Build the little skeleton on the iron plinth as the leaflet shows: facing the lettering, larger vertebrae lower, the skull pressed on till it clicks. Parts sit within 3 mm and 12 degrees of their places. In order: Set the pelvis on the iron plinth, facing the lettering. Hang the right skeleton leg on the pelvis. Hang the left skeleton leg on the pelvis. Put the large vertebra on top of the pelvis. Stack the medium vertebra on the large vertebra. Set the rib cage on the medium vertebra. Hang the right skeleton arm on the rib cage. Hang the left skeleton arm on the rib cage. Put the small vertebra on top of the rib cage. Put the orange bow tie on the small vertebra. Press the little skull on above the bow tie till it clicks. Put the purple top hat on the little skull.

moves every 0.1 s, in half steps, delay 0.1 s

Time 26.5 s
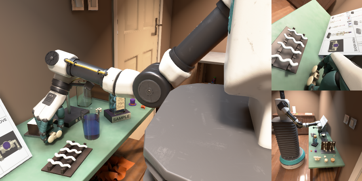C520 R434599411496599513449509414022t515523624i515577625m506544568r490540560l479540554e513547388

R511422494497540495500m500500497r500501498l500501498
R508414503497542495500
R504412513497542495500t501510498m500500497r500501498l500501498
R501414520497542495500
R496414526497542495500
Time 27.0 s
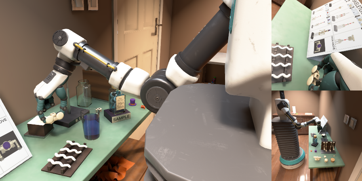C520 R436578412504599510421509439022t515523624i515577625m506544563r490541557l478541551e517550387

R495416532497542495500m500501499r499502499
R492420535498542498500
R492424537498542498500
R491428539500542500500
R491430539500542500500
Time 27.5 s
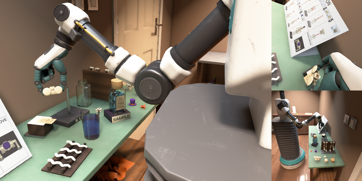C520 R435560421509599505405510470022t515523624i515577625m506545563r490542556l478541551e513545393

R491436539500542500500
R491440539500542500500
R494446537500542498500
R494448537502542498500
R494450535502542500500
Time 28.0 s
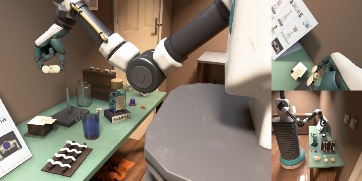C520 R433546431511599502401511505022t515523624i515577625m506545563r490542556l478541551e507539396

R496454536502542500500
R498458534502542500500
R499460532504542501500
R499464528504542499500
R500468526504542499500
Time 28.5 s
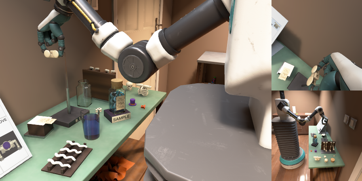C520 R432537440511599499409510540022t515523624i515577625m506545563r490542556l478541551e502533397

R500470526502542498500
R502472525502542498500
R504474525502542498500
R505478521504542499500
R505482519504542499500
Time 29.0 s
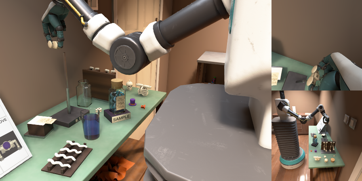C520 R432532446511599497426510567022t515523624i515577625m506545563r490542556l478541551e498529396

R505484517502542498500
R507484517502542498500
R508486515502542498500
R508490513502542498500
R508494512502542498500
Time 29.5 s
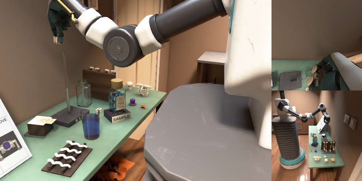C520 R433529450511599495454510588022t515523624i515577625m506545563r490542556l478541551e494524395

R509494510502542498500
R509496508500544498500
R509498506501544496500
R509500506501542496500
R510502504502542498500
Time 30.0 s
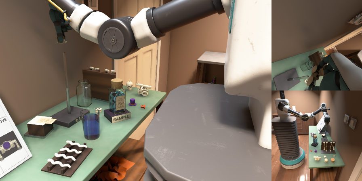C520 R435529453511599492489510599022t515523624i515577625m506545563r490542556l478541551e491519395

R510504504502542500500
R510506504500542498500
R508506501500540498500
R506508501500536498500
R502508498500532500500
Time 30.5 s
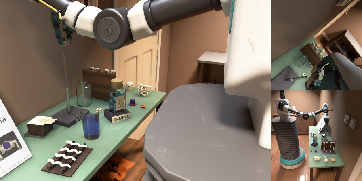C520 R436531454508599489526509596022t515523624i515577625m506545563r490542556l478541551e488512395

R502508500500526500500
R500508500500520500500
R502508498500512500500
hold
hold
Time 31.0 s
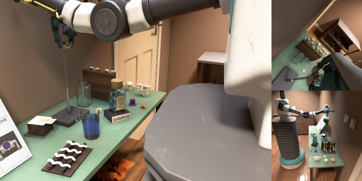C520 R436534455506599487540509591022t515523624i515577625m506545563r490542556l478541551e487509396

Rt502510498i500489498
hold
R498496498
R493500495504500499500
R487502492509502497500
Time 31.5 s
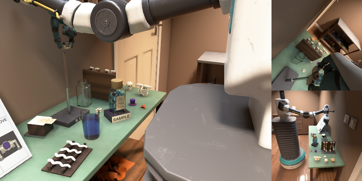C520 R436534455507599488540508591022t517523624i514576625m506545563r490542556l478541551e487508396

R488506490509502497500
R493508493
R501508496
R506506499t499510498
R506504499
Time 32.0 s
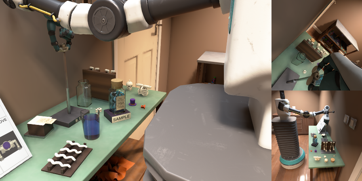C520 R434537454508599492541505591023t517523624i514576625m506545563r490542556l478541551e486509394

R506502499
R503502496
R503502496
R501502496
hold
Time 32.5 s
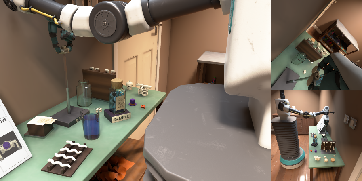C520 R434538454508599492541505591022t516523624i514576625m506545563r490542556l478541551e487510394

hold
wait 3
R503494496
hold
hold
hold
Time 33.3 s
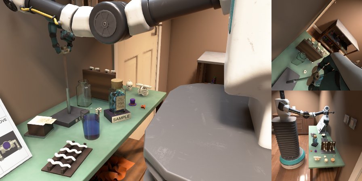C520 R434538454508599492541505591022t516523624i514576625m506545563r490542556l478541551e487510394

R503502496500496502500
R503510496499494504500
R505518497502496511500
R505518497507500517500
R507520495512502526500
R507518495515502531500t499510498i502489498
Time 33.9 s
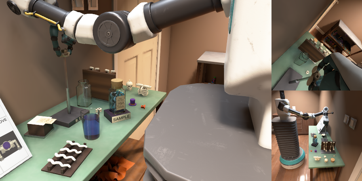C520 R435541454501600493539506592022t516523624i514576625m506545563r490542556l478541551e489517393

R509522493514502535500
R507524493514502535500
R509534495514502537500
R507544495514502535500
R507552495511502528500
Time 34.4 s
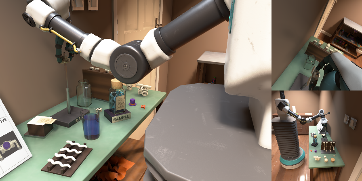C520 R435549454471595506539506592022t514523624i515576625m506545563r490542556l478541551e503538389

R505554495509500518500
R503554496505500509500
R503556496
R501554496
R501552496
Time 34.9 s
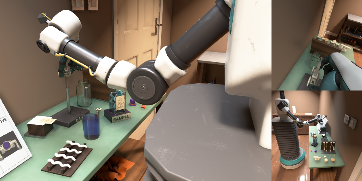C520 R435563454460591511538505592022t514523624i515576625m506545563r490542556l478541551e510546386

R503540496
R503530496
hold
R500504498
hold
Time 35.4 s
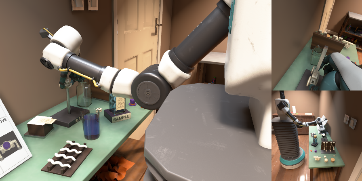C520 R435571454460591511538505592022t515523624i515576625m506545563r490542556l478541551e512547385

hold
Rt501510499i501489499
Rt501505499i501495499
Rt500500499i500499500
Rt500498500i500502500
Rt500496500i500504500
Rt500490500i500507500m500499503r500499502l500499501
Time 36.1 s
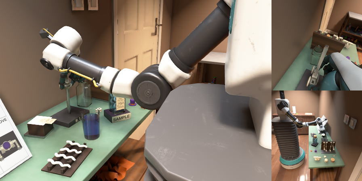C520 R435571454460591511538506592025t515521624i515578625m506545563r490542556l478541551e512547385

R503494496t500491500m500499507r501497503l501497503
Ri500501500m500498507r500499506l501498505
Rm500500506r500499504
R502492498m500500505
R507484497r500500502l500500502
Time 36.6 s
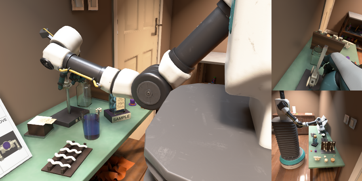C520 R435571454460591511538506592036t515512624i515583625m506543571r490540562l479539556e512547385

R511474496r500500502
R513468494r500500502l500500502
R515464492m500500501r500500502
R515464492r500500502l501500502
R513470494
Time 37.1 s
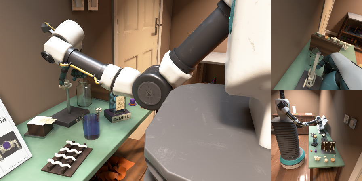C520 R438565453460591511538506592036t515511624i515582625m506543574r490540565l478539558e513548385

Rr500500501
hold
R500496498
hold
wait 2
R515494507500502498500t501512500i500488500
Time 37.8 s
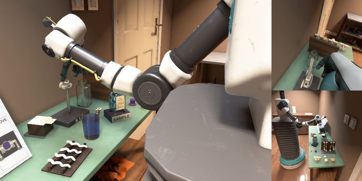C520 R439562453460591511538506592036t515511624i515582625m506543574r490540566l479539560e513548385

R530490515501504496500
R543490532503504496500t500511500i500488500
R547490544503504496500t500509500i500489500
R551492559503504496500t500509500i500496500
R554492574501506494500t500502500i500496500
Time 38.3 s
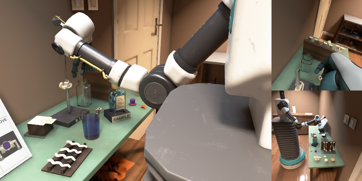C520 R448561462463592513542503591011t515528624i515565625m506543574r490540566l479539560e518549393

R553494584501506494500t500503500i500497500
R551492592501506494500t500502499i500497499m500500499
R551490594501504494500t500503500i500498500m500501500
R551488592499504494500t500502499i500497499
R551486584499504494500t500506499i501494499m500500498r500500498l500501498
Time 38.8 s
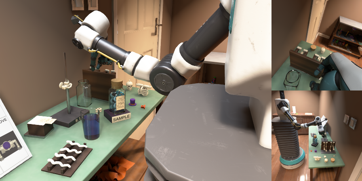C520 R460561482468594515545501589007t516531624i515562625m506544574r490540566l479539560e524545406

R550484575499504494500t500501500i500499500m500499500r499500500l500501500
R546484563499504494500t500503499i500498499m500500499r500500499l500500499
R542486552499504494500t499497501i499504501m500500501r500500501l500500501
R530496538
R518504525500502498500
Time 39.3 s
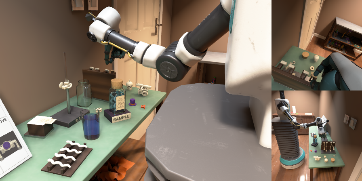C520 R471559499474595514548500588005t515532624i515561625m506544574r490540566l478539559e530538419

R508504512
hold
hold
hold
R491510505
R484524513502498498500
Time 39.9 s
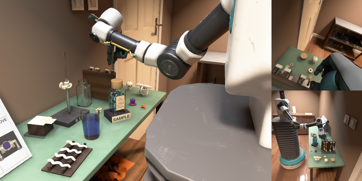C520 R472560502474596514548500587006t515532624i515562625m506544574r490540566l478539560e530537419

R481534517500496498500
R485536516
R490530510
R495526503
hold
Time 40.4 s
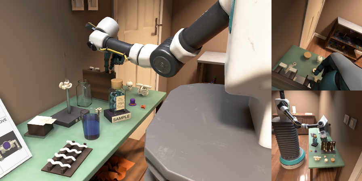C520 R468568505475596514547500588006t515532624i515562625m506544574r490540566l478539560e525535418

R500502498
hold
hold
R503496496
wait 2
Rt500505500i500496500
hold
